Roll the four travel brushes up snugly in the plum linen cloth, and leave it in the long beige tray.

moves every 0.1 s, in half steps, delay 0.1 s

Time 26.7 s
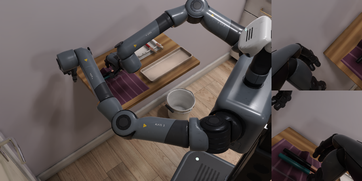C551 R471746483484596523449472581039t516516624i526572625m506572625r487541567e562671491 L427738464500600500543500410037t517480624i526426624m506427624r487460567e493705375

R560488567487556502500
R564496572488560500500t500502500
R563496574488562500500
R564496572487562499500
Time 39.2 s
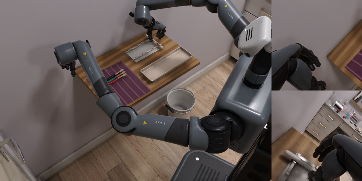C551 R525748540500600500579500561035t517521624i526572625m506572625r487540566e589675516 L427729465500600500543499410037t517480624i526426624m506427624r487460567e492701377

R500502500t500504500i500497500m500496500
R502512501t500506500i500495500m500494500
R502522501500498500500t500506500m500494500
R502526501t500505500i500495500m500494500
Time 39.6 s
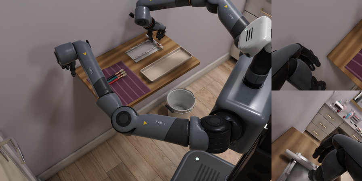C551 R525750540500600500579500561027t517525624i526569625m506568625r487540566e589675516 L427729465500600500543499410037t517480624i526426624m506427624r487460567e492701376

R500524500t500505500i500495500m500494500
R500518500t500505500i500495500m500494500
R501510498t500505500i500495500m500494500
Rt500505500i500495500m500495499
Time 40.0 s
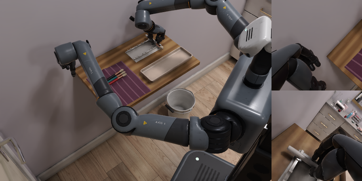C551 R525754541500600500579500562014t517531624i525563625m506561625r487540566e589678517 L427729465500600500543499410037t517480624i526426624m506427624r487460567e492701376

Rt500505500i499495500
R500500500t500503499i500499500
Rt501507497i500498499m500496498r500500498
Rt501510496i500497498m500494497r500500497
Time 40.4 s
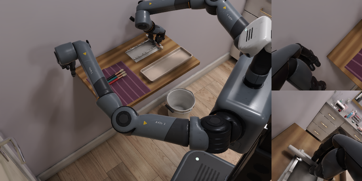C551 R525754540500600500579500562010t517533624i525560625m506559625r487540566e589678517 L427729465500600500543499410037t517480624i526426624m506427624r487460567e492701377

R500496500
R500478500r500500497
R499460497500498500500r500500497
R492448483503490499500
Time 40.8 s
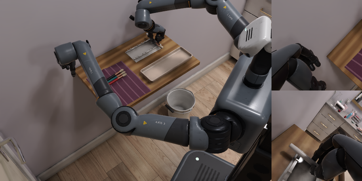C551 R525751540500600500579500562008t517534623i525560624m506558625r487540563e589677517 L427729465500600500543499410037t517480624i526426624m506427624r487460567e492701376

R478448467506480499500i500496499r500500497
R462466444508468498500
R448488424508456498500
R442500415510450499500r500501498
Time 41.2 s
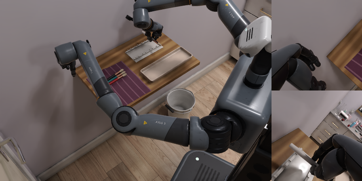C551 R517743529500600505562496578008t517534623i525560624m506558625r487540559e586671514 L427729465500600500543499410037t517480624i526426624m506427624r487460567e492701377

R442504415510448499500
R444504416512448500500
R445502414512450500500r500501499
R445502414510450499500
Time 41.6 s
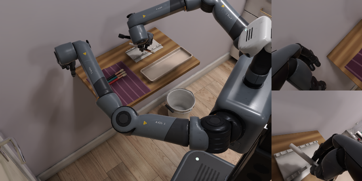C551 R506744513498599512532489594008t517534623i525560624m506558625r487541558e580669509 L427729465500600499543499410037t517480624i526426624m506427624r487460567e492701377

R444504416510448499500
R444502416510448499500
R444502416510448499500
R444502416512450500500e465490457
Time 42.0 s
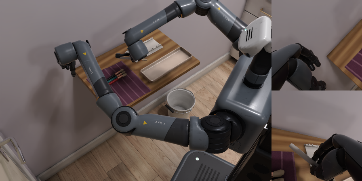C551 R494744495494598518494481598008t517534623i525560624m506558625r487542557e572668502 L427729465500600499543499410037t517480624i526426624m506427624r487460567e492701377

R444504416512450500500
R444504416510448499500
R446506420509450501500
R457522436506460501500
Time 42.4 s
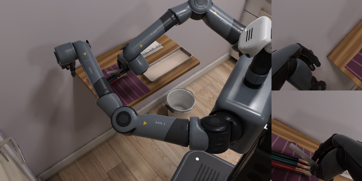C551 R481745477487596523458474587008t517534623i525560624m506558625r487542557e565667493 L427729464500600500543499410037t517480624i526426624m506427624r487460567e492701377

R471540456504472500500
R485548479503486499500
R494542494
R502524501499500502500
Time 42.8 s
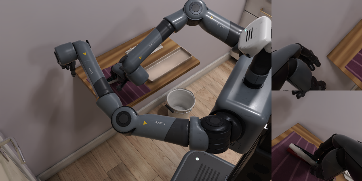C551 R476753469484596524444471577008t517534623i525560624m506558625r487542557e560670488 L427729465500600500543499410037t517480624i526426624m506427624r487460567e492701377

R502508501
hold
hold
R500498500t500506498i500497499m500496498r500501499
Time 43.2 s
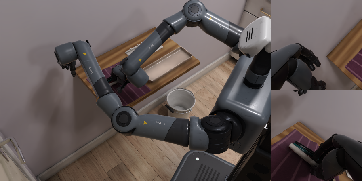C551 R476755469483596524444471577008t517534623i525560624m506558625r487542557e559672487 L427729465500600500543500410037t517480624i526426624m506427624r487460567e492701377

R503496499t500502500i500499500m500499500r500500499
R504492498t500499500i500501500m500501500r500499500
R504488498t500499500i500502500m500502500r500499501
R502474501t500499500i500502500m500502500
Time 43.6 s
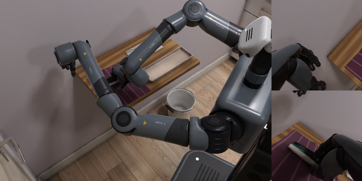C551 R476754468483596523444471578011t517533623i525560624m506559625r487542557e559672488 L427729465500600500543499410037t517480624i526426624m506427624r487460567e492701377

R503460511497498498500t500498500i500503500m500502500 L502502501
R504464531493498493500t500494500i501506500m500507500r500500501 L515514507500498500500
R506476551489498491500t500488500i501511500m500512500r500499505 L530526516498494499500
R508488564486496489500m500511500r500498506 L536536522498492499500
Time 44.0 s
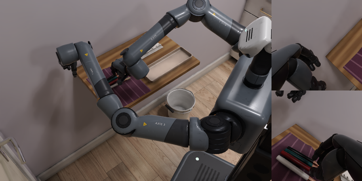C551 R477747472486597520442475578019t517529623i525565624m506564625r487542558e563668491 L429731465500600500544499410037t517480624i526426624m506427624r487460567e492702376

R508496566483496490500r500499506 L541538525498492499500
R510500567483496490500r500500505 L542540523497492498500
R508500566484496488500i500501500 L540540522497492498500
R508500566484496488500 L539542521498492499500e504520498
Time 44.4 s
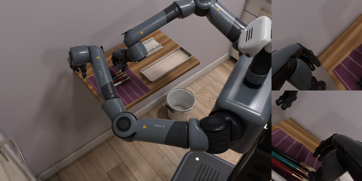C551 R479747487493599509439489578036t517520623i526573624m506573625r487540565e571668501 L437739470502600497549497413037t517480624i526426624m506427624r487460567e493708375

R508504564486496489500 L535542519498494499500e504516498
R507516554486496492500 L528544512498496499500
R504526543490498494500 L520542510
R503534525493498496500 L509540505500498500500
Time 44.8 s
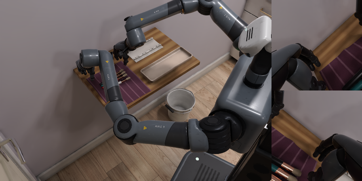C551 R481750500502600497436503577037t517520623i526573624m506573625r487541566e578673509 L445749474502600496553496415037t517480624i526426624m506427624r487460567e494713374

R502534508 L502536501
R500522500 L500520500
L501506498
hold
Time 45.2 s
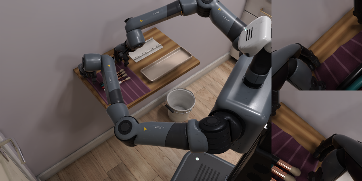C551 R481755501503600496436505576037t517520623i526573624m506573625r487541566e577676510 L445754475502600496553496415037t517480624i526426624m506427624r487460567e495715375

hold
R500502500 L500500500
R500510500 L500508500
R503518499 L499516497
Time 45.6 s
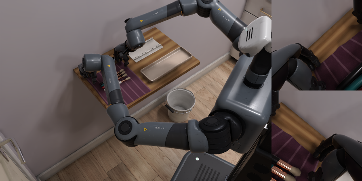C551 R481756501503600496436505576037t517520623i526573624m506573625r487541566e577676509 L445755474502600496553496416037t517480624i526426624m506427624r487460567e495716374

R503518499 L499518497
R501514498 L499516497
R501514498m500501500
R500512500 L498512499
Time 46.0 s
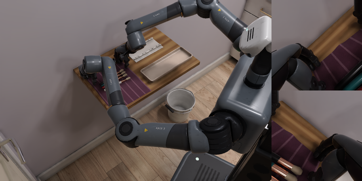C551 R481757501502600497436504576037t517520623i526574624m506573624r487541566e577677509 L445756474502600498553497415037t517480624i526426624m506427624r487460567e495716374

R500510500499500497500 Li500500501
Ri500500501m500501501
Li500500501
L499512497
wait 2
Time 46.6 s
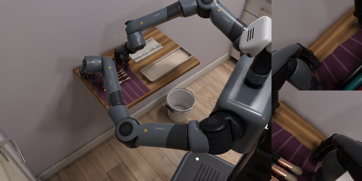C551 R481757501502600497436503576037t517520623i526573625m506573624r487541566e577676509 L445756474502600498553497415037t517480624i526426625m506427624r487460567e495717374

Rt500502500i500496500m500498500 Lt500497500i500504500m500502500
R502510497t500505500i499494500m500495500 L499512497t500495500i499506500m500504500
R503510495 L503510495m500504500
R504508493t500504500i499494499m500495500 L504510493497500498500t500496500i499507499m500504500
R504508493t500503500i499494499m500495500 L502510492t500496500i499507499m500504500
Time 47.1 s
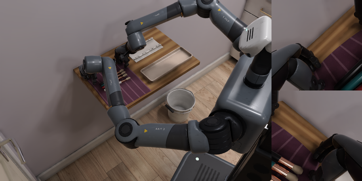C551 R482757500502600497436503576028t517524623i525569625m506569624r487541566e577676509 L446756474502600498553497415028t517475624i526431625m506430624r487460567e495717373

R506508494t500503500i499494500m500495500 L502510492497500498500t500496500m500504500
R505506496498500496500t500503500m500496500 L502508492t500496500i500504500m500504500
R506506494t500504500i500496500m500496500 L502508492497500498500t500496500i500503501m500504501
R504506493t500504500i500495500m500495500 L502508492t500496500i500503501m500504501
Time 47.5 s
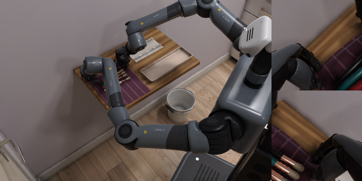C551 R483757499503600496436504576019t517528623i525563625m506563624r487541566e577676509 L446756473503600497553496415018t517471624i525437624m506435624r487460567e495717372

R504506493497500498500t500504500i500495500 L504508493495500497500t500496500i500504500m500505500
R505506496t500504500i500496500m500496500 L504508493t500496500i499506500m500506500
R505508496498500496500t500504500i500495500m500495500 L502510492t500495500i499506500m500506500
R505506496498500496500t500504500i500495500 L502508492497500498500t500495500i500505500m500505500
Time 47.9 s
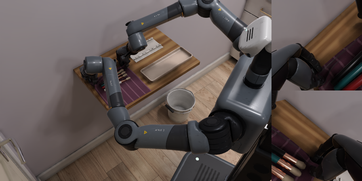C551 R483757498503600495436506576009t517532623i524557624m506558624r487541566e578676510 L447756472504600495553494416008t517466624i524442625m506441625r487460567e495717372

R505506496498500496500t500504500i500496500m500496500 L502508492495500497500t500495500i499506500m500506500
R505508496498500496500t500504500i500495500m500495500 L501508494t500495500i499506500m500506500
R504508498498500496500t500504500i500495500 L501508494497500498500t500495500i499506499m500506500
R504508498t500505500i500495499m500495500 L501508494497500498500t500495500m500505500
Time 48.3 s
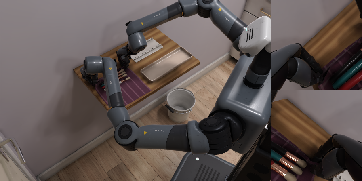C551 R484757497505600494436508576000t517536624i524552625m506552625r487541566e578676510 L448756471505600494553492416000t517461624i524448625m506449625r487460567e494717371

Rt500506500m500496500 Lt500493500
R503506499498500499500t500505499m500499500 Lt500492497i500505498m500503498
Rt502514496i499493498m500496498r500500499 Lt502481493i499509496m500509495r500500497
Rt503525491i499489495m500491495r500500497 Lt504471487i499513494m500513492
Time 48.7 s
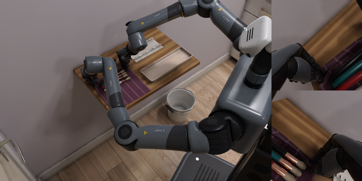C551 R484757496505600493436509576000t516535625i524549625m506549624r487541566e578676510 L448756470506600493553491416000t516461625i524452624m506451625r487460566e494717371

Rt504531487i499485493m500487493 Lt504469486i499514494m500514492r500500497
Rm500488493r500500497 Lr500500497
Rr500500497 Lr500500497
Lr500500497
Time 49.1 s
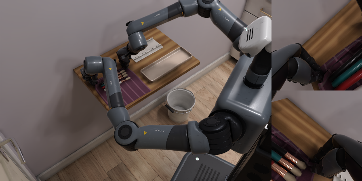C551 R484757496505600493436509576000t516537624i524550625m506548624r487541563e578676510 L448756470506600493553491416000t516458624i524452624m506455623r487460563e494717371

R502500501501500498500r500500497 L498500499499500502500r500500497
R503494499503500499500 L499492497501500503500
R504486498505500503500r500501497 L501484494504500505500r500499497
R506478494505500503500 L504478493506500506500
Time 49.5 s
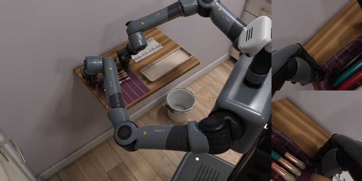C551 R485756496505600494436508576000t516537624i524550625m506548624r487541560e578676510 L448755470505600493553492416000t516458624i524452624m506455623r487459559e494717370

R508476491505500503500r500501498 L507476493507500504500
R505480491507500504500r500501498 L505478491505500503500r500499499
R503488495 L503488495503500502500r500499499
R501494498r500501499 L501496498r500499499
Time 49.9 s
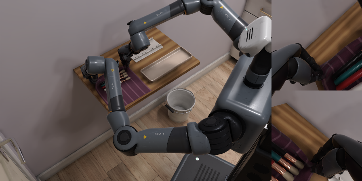C551 R486752495502600498435502576000t516537624i524550625m506548624r487542557e579672510 L449751468501600497553497415000t516458624i524452624m506455623r487458557e494717366

hold
hold
hold
Lt501500499i500499500m500495502
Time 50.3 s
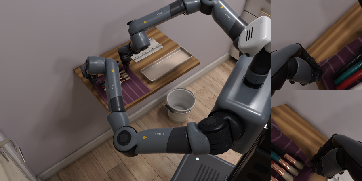C551 R486751495502600498435503576000t516537624i524550625m506548624r486543556e579672510 L449751468501600498553497415000t516458624i524452624m506455623r486457556e494717365

Li500496500m500493502r500501504
Lt500500499i500496501m500493502r500502507
Lr500502507
Lt501496499i500497500m500499500r500501505
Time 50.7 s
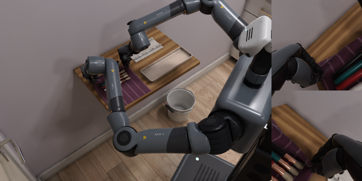C551 R486752495502600498435503576000t516537624i524550625m506547624r486543556e579672510 L449751468501600498553497415000t515461624i524451624m506449625r487459561e494717365

Li500497500
Li500497500m500501499
Li500497500
Li500497500
Li500497500m500501500
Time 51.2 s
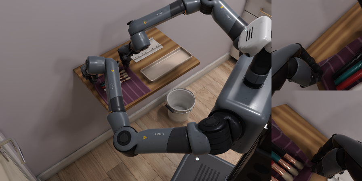C551 R486752495502600498435503576000t516537624i524550625m506547624r486543556e579672510 L449751468501600498553497415000t515461624i524451624m506449624r487460565e494717365

Li500497500r500500499
Li500497500
Li500497500
Li500497500
Li500497500r500500501
Li500496500
Li500496500
Lt501497498i500496500
hold
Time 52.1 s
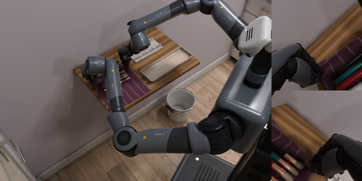C551 R486752495502600498435503576000t516537624i524550625m506547624r486543556e579672510 L449751468501600498553497415000t515461624i524451624m506449625r487460565e494717365

Li500497500m500501499
Lt501495499i500497500m500502499r500500499
Li500497500r500500498
Li500497500
Li500497500r500499498
Li500497500
Li500497500
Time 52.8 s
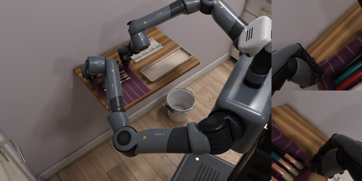C551 R486752495502600498435503576000t516538624i524550625m506547624r486543556e579672510 L449751468501600498553497415000t515461623i524451624m506450624r487459562e494717365

Li500497500
Li500497500
Li500497500r500501501
Li500497500
Li500497500
Li500496500
Lt501496498i500496500
Li500496500
Li500497500
Li500497500r500499499
Lt501495499i500497500
Li500497500
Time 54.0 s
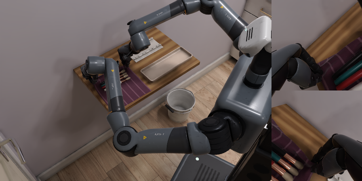C551 R486752495502600498435503576000t516538624i524550625m506547624r486543556e579672510 L449751468501600498553497415000t515461623i524451624m506450624r487459563e494717365

Li500497500r500500499
Li500497500
Li500497500
Li500497500
Li500497500
Li500497500
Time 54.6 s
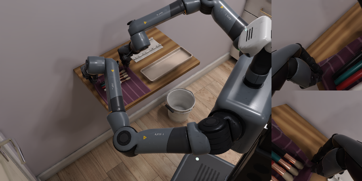C551 R486752495502600498435503576000t516538624i524550625m506547624r486543556e579672510 L449751468501600498553497415000t515461623i524451624m506450624r487459561e494717365

Li500497500
Li500497500
Li500497500
Li500497500
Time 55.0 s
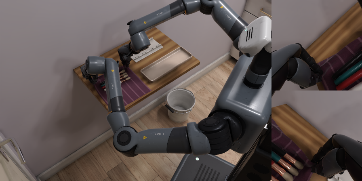C551 R486752495502600498435503576000t516538624i524550625m506547624r486543556e579672510 L449751468501600498553497415000t515461623i524451624m506450624r487459561e494717365

Li500497500
Li500497500
Li500497500
Lt501496499i500496501
L500500504500502500500t501503499i501491501m500495500r500500501
L498500508502506501500t500513500i502481501m500487500r500501504
L496500510502510501500t500518500i502478501m500482501r500501505
L496500510500510500500t500516501i502483500m500485501
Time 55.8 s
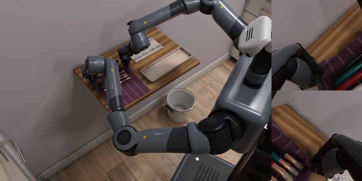C551 R486752495502600498435503576000t516538624i524550625m506547624r486543556e579672510 L449751469501600498552498414002t515464623i524445626m506445624r487459563e494717366

L497500512500512500500t501508500i501491499m500491500r500500502
L496502514502514501500
L496502514502512501500t501500500
L496500510500510500500i500500499
